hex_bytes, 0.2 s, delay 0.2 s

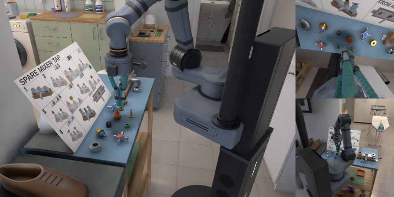R -98 467 777, 0 100 -1, -70 0 71, 4. Base. Camera 563, 1 50 87, 100 -2 0

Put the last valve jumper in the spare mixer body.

64D9B47A6800800800FFF800800800
